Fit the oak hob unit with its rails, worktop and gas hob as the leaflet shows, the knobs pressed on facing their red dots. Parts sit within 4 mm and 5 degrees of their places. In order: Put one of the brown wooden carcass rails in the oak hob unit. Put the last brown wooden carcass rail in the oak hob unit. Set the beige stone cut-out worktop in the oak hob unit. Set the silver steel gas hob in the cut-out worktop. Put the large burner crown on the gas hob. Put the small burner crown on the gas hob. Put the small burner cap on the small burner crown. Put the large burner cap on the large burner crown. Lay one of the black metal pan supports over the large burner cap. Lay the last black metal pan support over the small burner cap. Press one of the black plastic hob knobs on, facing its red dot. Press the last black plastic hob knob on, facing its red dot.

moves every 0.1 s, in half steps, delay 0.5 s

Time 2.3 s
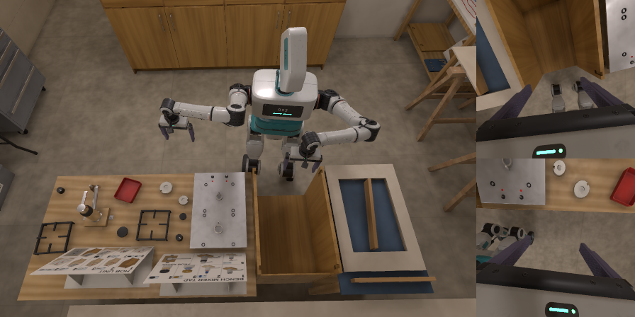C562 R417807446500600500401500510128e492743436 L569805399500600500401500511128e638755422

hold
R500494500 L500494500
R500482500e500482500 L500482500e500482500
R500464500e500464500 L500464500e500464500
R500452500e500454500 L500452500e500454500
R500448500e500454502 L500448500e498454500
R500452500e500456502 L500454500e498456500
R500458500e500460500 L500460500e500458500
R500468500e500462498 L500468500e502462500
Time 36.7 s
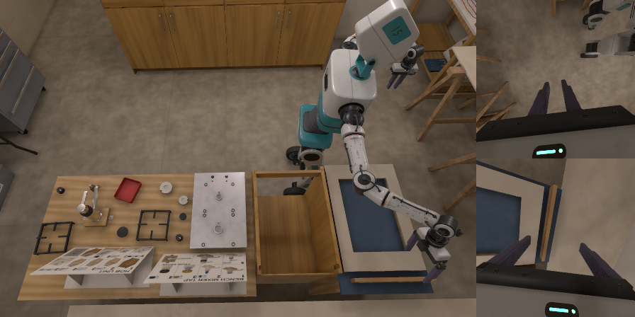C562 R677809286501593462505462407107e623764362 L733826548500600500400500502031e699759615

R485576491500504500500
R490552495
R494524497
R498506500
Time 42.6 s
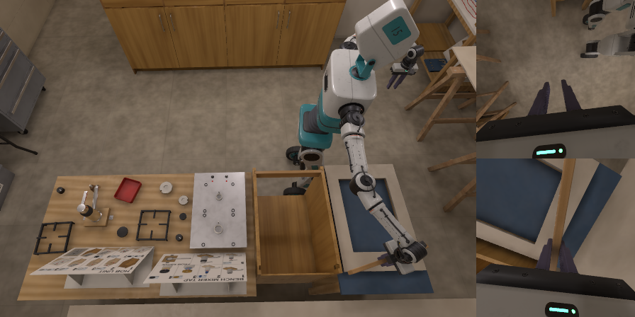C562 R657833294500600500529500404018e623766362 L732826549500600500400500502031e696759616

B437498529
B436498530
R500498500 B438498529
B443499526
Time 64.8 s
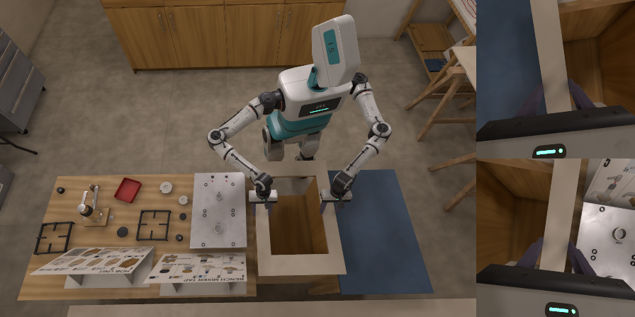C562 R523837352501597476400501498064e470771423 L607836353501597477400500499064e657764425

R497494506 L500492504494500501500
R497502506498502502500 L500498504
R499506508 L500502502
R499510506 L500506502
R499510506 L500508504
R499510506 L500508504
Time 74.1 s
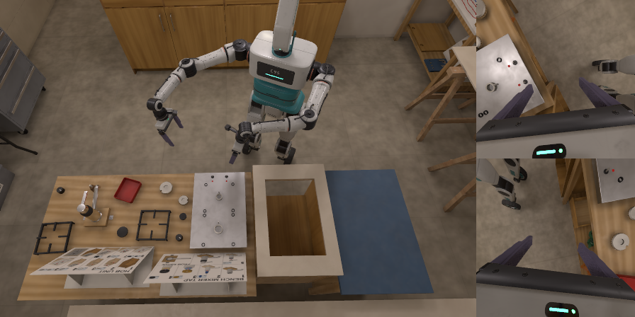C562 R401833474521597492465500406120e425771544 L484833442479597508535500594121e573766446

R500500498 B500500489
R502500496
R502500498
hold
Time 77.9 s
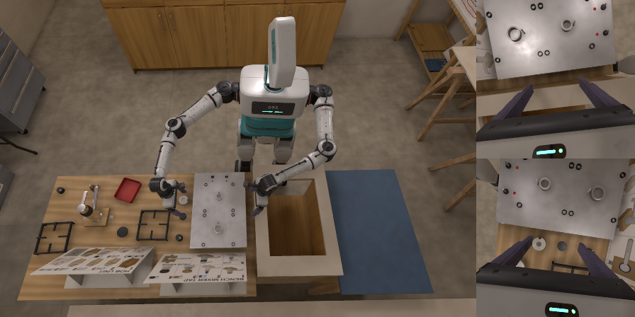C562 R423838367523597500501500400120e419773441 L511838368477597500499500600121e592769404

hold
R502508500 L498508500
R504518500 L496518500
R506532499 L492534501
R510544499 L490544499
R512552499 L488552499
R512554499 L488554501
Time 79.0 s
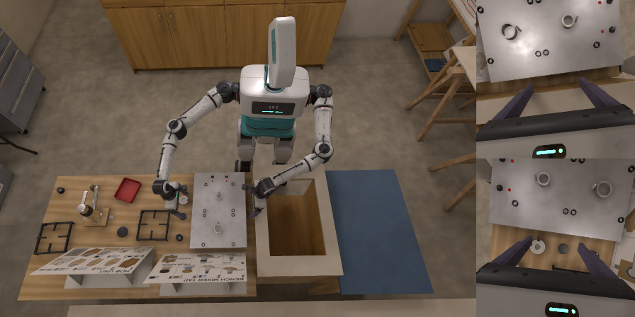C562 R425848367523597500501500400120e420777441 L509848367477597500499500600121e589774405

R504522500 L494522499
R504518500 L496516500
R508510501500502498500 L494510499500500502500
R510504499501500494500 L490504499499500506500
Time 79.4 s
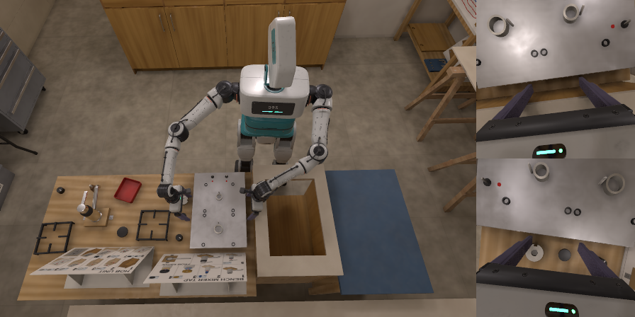C562 R427858367523597500501500400120e421781440 L507858367477597500499500600121e585779406

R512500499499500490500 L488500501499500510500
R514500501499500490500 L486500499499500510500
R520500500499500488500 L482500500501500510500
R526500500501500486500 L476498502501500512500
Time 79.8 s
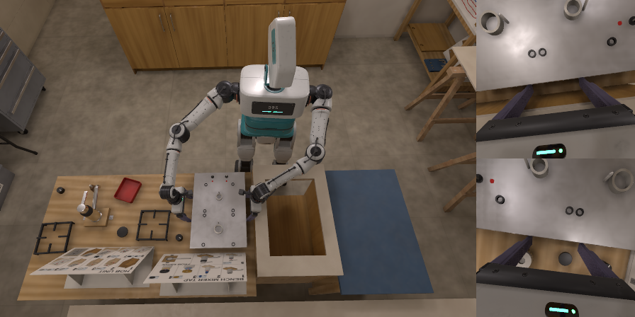C562 R428861367523597500501500400120e422783440 L506861367477597500499500600121e584781407

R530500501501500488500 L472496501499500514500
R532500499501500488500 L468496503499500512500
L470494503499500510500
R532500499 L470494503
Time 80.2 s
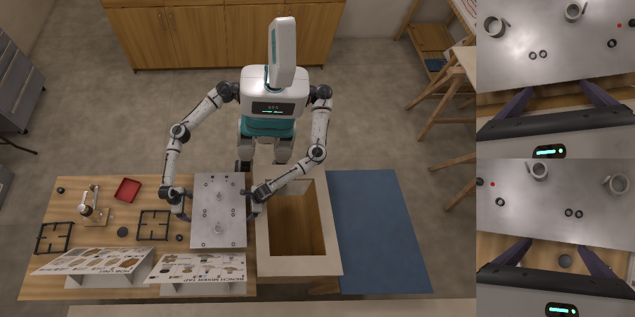C562 R429862367529596500501499400120e422784440 L505862367471596500499500600121e586783407

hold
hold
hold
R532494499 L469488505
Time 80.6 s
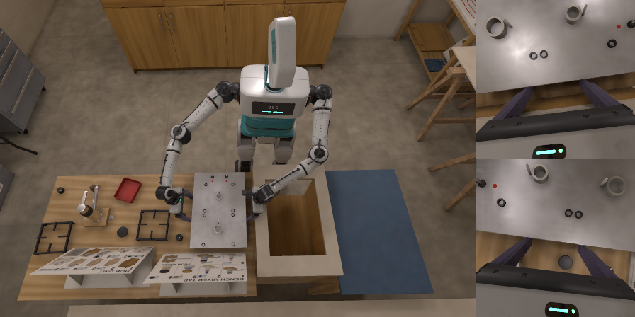C562 R429862367533594500501499400119e423785439 L504862367467595500499500600121e588784407

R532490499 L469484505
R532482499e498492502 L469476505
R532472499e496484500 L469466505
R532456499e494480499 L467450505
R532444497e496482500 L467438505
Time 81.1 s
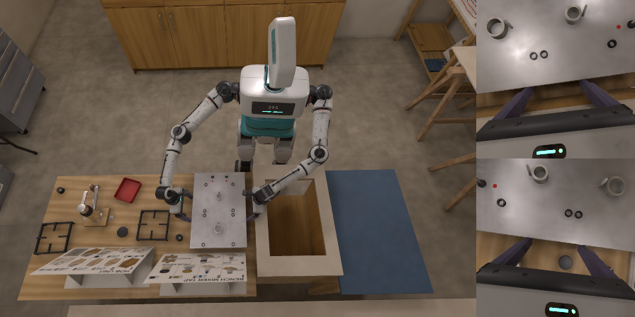C562 R429862367533594500501499400119e423785439 L504862367467594500499500600121e588784407

R533440495 L469436505
R533448493 L469442507
R533456493 L469450505
R533462493 L469456505
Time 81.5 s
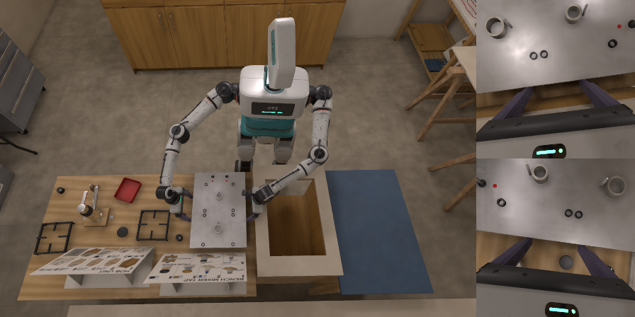C562 R429860368532595501500501400119e421783441 L504861367468595501500499600121e588783406

R533468495
L469468507
hold
L469472505
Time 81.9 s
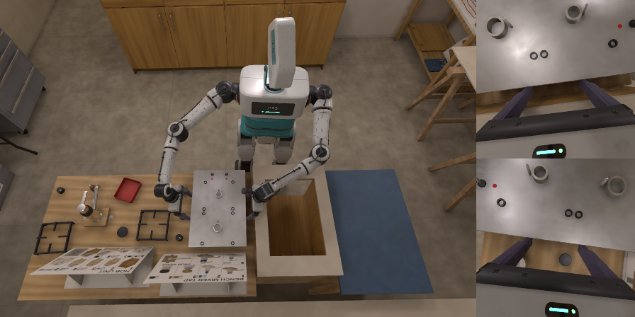C562 R429854367532595501500501400119e420780441 L504854366469595501500499600121e589779406

R535476493
hold
hold
R535464493 L469460507
R535450493 L469446507
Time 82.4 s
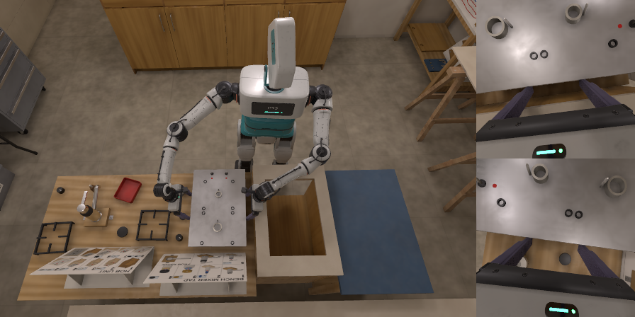C562 R429853368532595501500501400119e420780441 L504853367469595501500499600121e589779405

R535432493 L469426505
R537420493 L471414507
R543406492 L477402506e513454495
R555400491 L489396505e519448494
R575404489 L510400501
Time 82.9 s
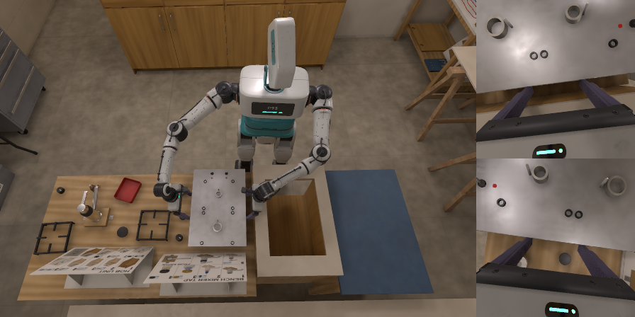C562 R429851368532595501500501400119e420779441 L504852366469595501500499600121e589779405

R594418487 L528414499
R608438484 L542434498
R616454483e516492483 L551452497
R620466483e518490482 L555464497
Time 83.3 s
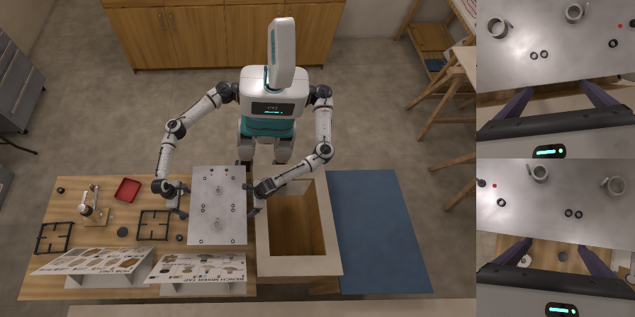C562 R431836367532595501500502400119e419774441 L506837366469595500500499600121e593770404

R622472483 L555468495497498510500
R622474485495498489500 L557472497
R622474485495498489500 L555472497
R620474485 L555472497e559494518
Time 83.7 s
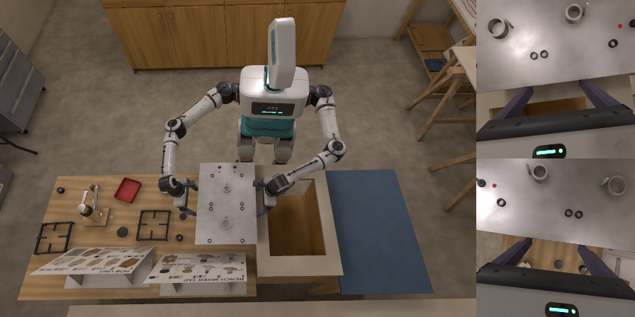C562 R446827365532595502500502400119e420771439 L521828364469595500499499600121e606766404

R620474485 L555472495e556492521
R622472485 L555472493
R622472485 L555472495
R622472487 L555472495
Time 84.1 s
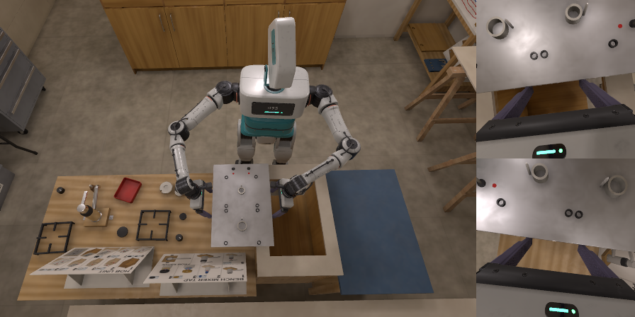C562 R465827362532595501501501400119e425771434 L540827361469595499499500600121e621767407

R620472487e547494470 L555472495
R620472487493500489500e549488468 L553472493
R620472487 L555474493
R622470487 L555474495
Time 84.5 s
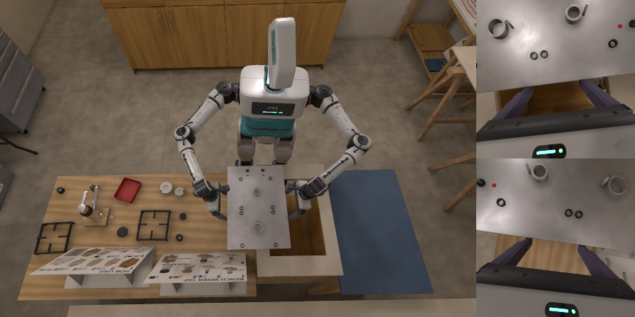C562 R483827359532595502501501400120e433772427 L558827359468595499498500600121e634767412

R620470487 L555474495497502510500e532490523
R620474487495500489500 L553476493
R616480489495500489500 L549480493
R599490491 L535492495497502508500
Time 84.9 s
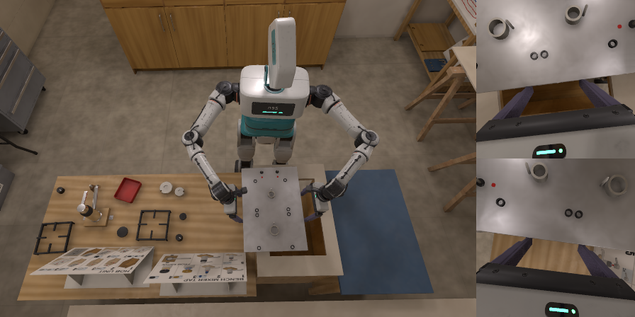C562 R502828356532595501501501400120e444771421 L577827356468595499498500600121e643767418

R581498495 L514500497
R556502499 L492504499
R540498502 L474500502
R532488503 L466490501
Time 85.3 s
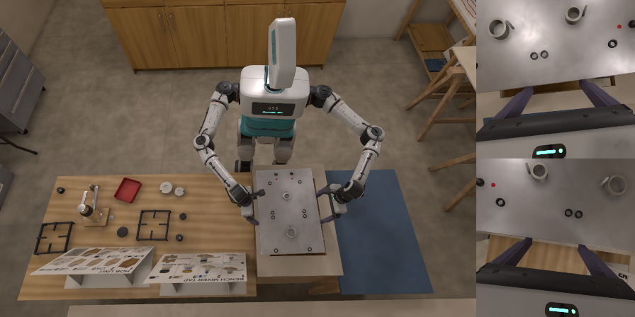C562 R518828353531595501502500400120e454771416 L593827354468595499497500600121e649767422

hold
hold
L468472503
hold
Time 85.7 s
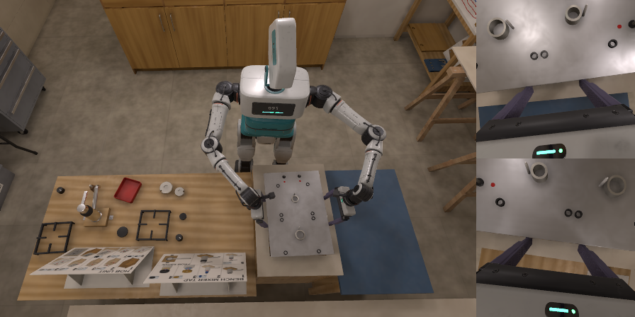C562 R527834352532595500503500400120e464774414 L602834353468595499496500600121e652770425

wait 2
R532474505 L466476501495506510500
R532476505497502490500 L466478499
R532476505497504492500 L466480499495506510500
R532476505 L466480499495506510500
R533478507495504489500 L466482499495508510500
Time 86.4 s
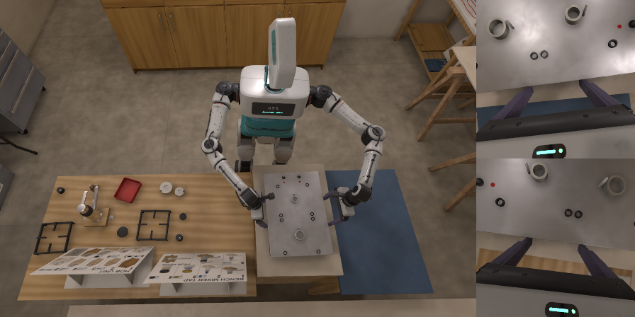C562 R527835352532595500503500400120e463775414 L602834353468595499496500600121e651770425

R531480507495504489500 L466484499493508511500
R532482505e500494498 L464488501
R532484503 L466488501
R532484503 L466486501
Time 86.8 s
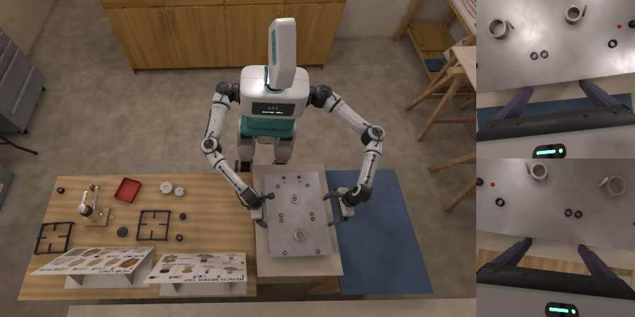C562 R527836352531595499502499400120e463775415 L602835353468595499497500600121e651771425

R532484503 L466484501
R532480503 L466482501
R534478503 L468482501
hold
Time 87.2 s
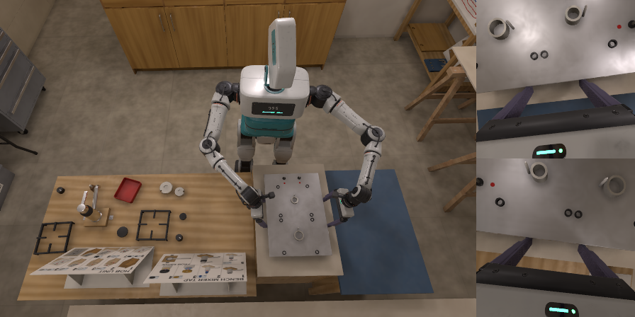C562 R527838353531595497500497400120e461776415 L602838353467594498498502600121e652772425

hold
R532470503
hold
hold
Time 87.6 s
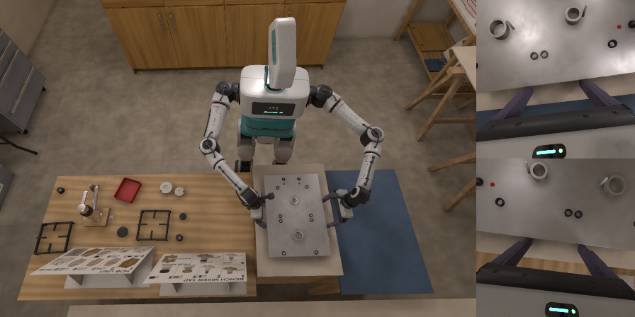C562 R527840352531595497500497400120e461777415 L602840353467594498498502600121e651773425

R532476503499500492500 L468478501497504506500
R532482503501500494500 L468484501500504502500
R532486503503500494500 L468488501500502500500
R532488503503500494500 L468490501500502500500
R532488503500500498500 L468488501500502498500
R532490503500500502500 L470490501498502496500
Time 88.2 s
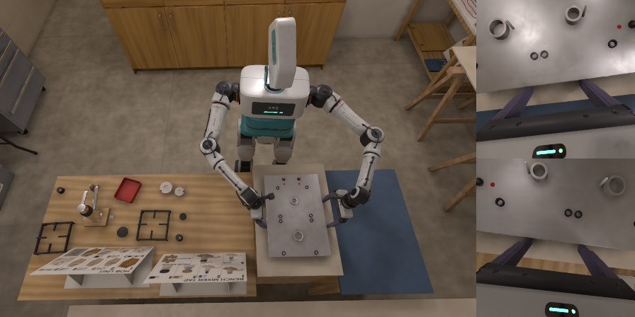C562 R527841353530595498500497400120e461777415 L602841353468595498498502600121e651773424

R532492503500500502500 L470492501500502496500
R532494503500500502500 L470494501500502496500
R530498503500500504500 L468496501500502496500
R530500503500500504500 L468498501500502496500
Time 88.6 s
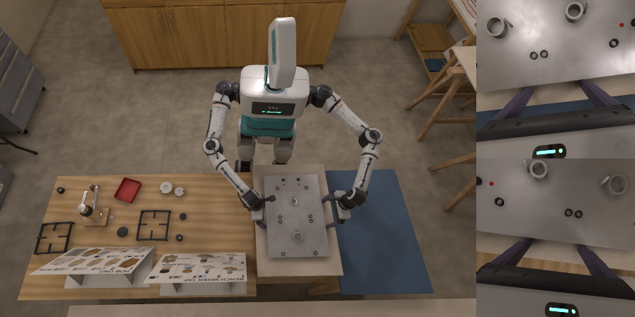C562 R526843352526596500501500400120e466777414 L602843353474597500498500600120e649773422

R532502503500500504500 L468500501500502496500
R532504503500500502500 L470502501500502498500
R530504505500500500500 L470502501500502502500
L470502501
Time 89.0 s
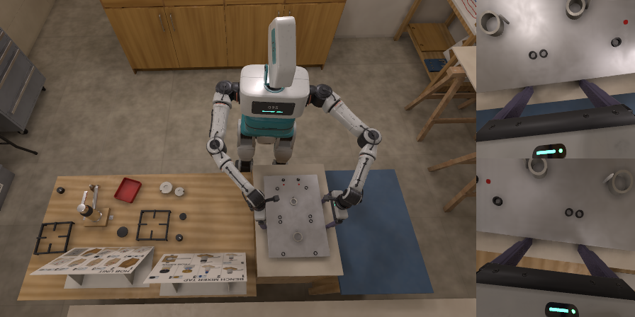C562 R526844352517598500501500400120e471775413 L603844353484599500498500600120e646772420

R530504503 L470502501
R530504503 L472502499
R528504503 L474502500
R526504502
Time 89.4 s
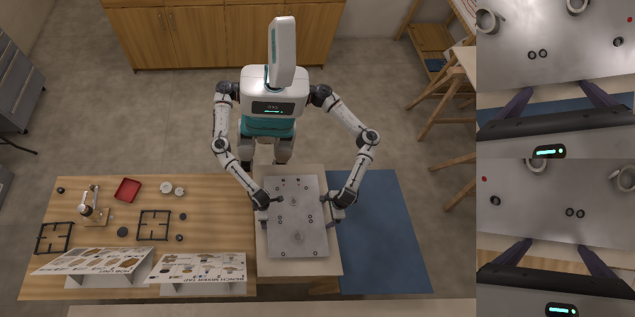C562 R526844352510600500501500400120e475774413 L603844353491600500498500600120e645771419

L476502500
R524504504 L478502500
R524504504
R522504504 L480502500
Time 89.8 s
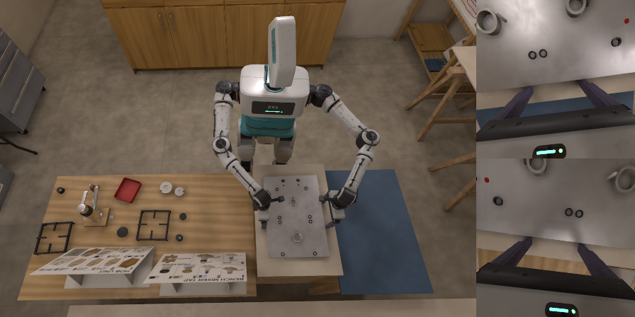C562 R525844352508600500501500400120e476774413 L603844353491600500499500600120e644771419

R520504502
R518504502 L484502501
R512504503 L490502499e504496502
R506504503 L498502500
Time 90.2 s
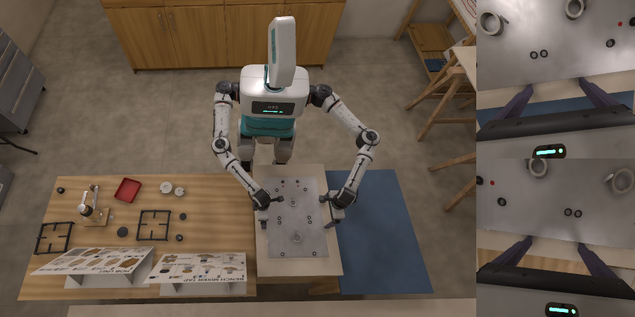C562 R525844352509600500501500400120e475774413 L603844353491600500499500600121e644771419

R500504500 L504502500
R494504499 L508502501500500502500
L510504501
hold
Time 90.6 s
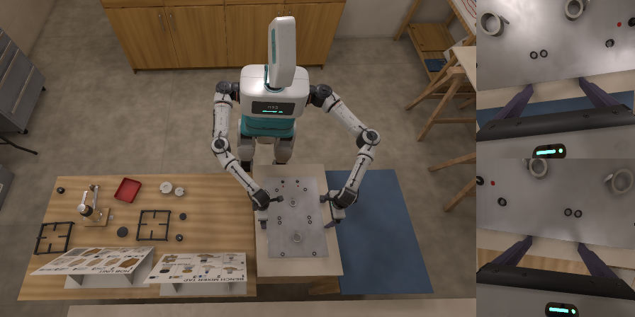C562 R525844353510599500501500400120e474774413 L603844353490599500499500600121e645770419

hold
hold
R496486500 L502486500
R492466501500500502474 L502468502
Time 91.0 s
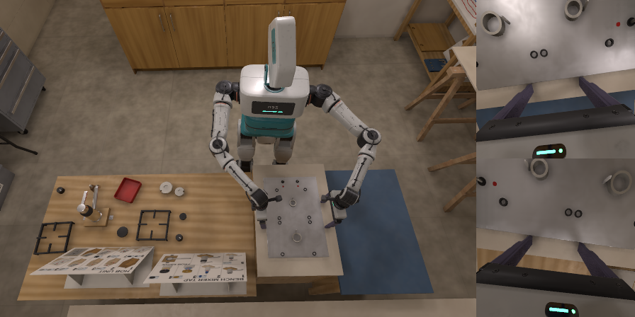C562 R525844353513599500501500400120e472774413 L604844353488599500499500600121e646770420

R477446506500498502500 L497444510
R452446516500496502500e447472505 L492432525500500498500
R421472525500492502500e416480514 L485446557501500494500
R397504533500488502500 L476470588501500492500e537484534
R386518538502486502500 L474484604501500492500e539488538
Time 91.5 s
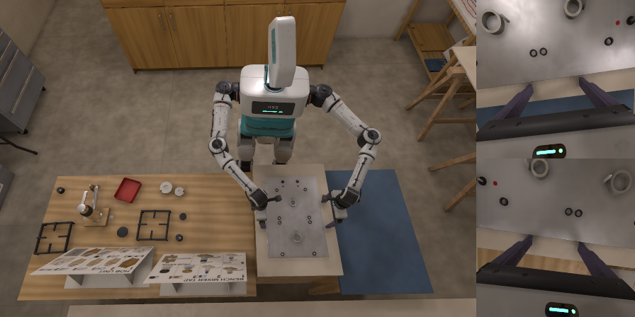C562 R524842353512599500501500400120e471773413 L605842353488599500499500600121e647769420

R386518538502486502500 L474484606501500492500e533486535
R386520538502488502500 L474488602503500490500
R384520535502488504500 L475488596503500492500
R384520535500488504500 L481490577503500494500
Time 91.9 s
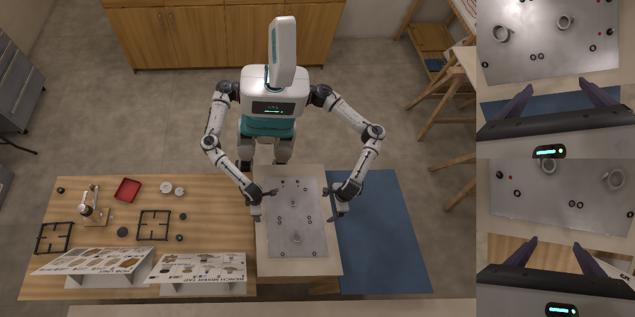C562 R514833356511599500504499400094e460769415 L603831359490599499499501600121e650765423

R386518538500488504500 L489492553
R388518538502488504500 L493496528504500498500
R388520540502488502500
R388518540500486502500e446494563
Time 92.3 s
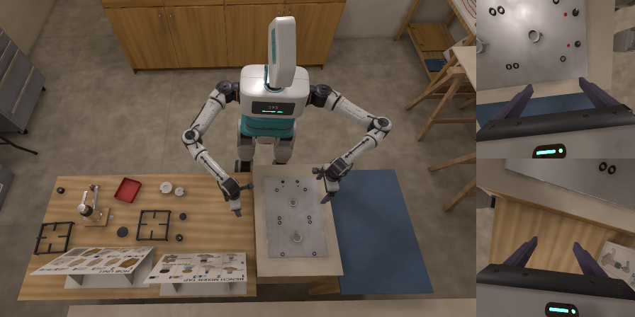C562 R489837364509600500514499401094e438771424 L598827382497600499499501600121e657763431

R388518540500486504500
R388518540500488504500
R388518540500488504500
R388518540500488504500
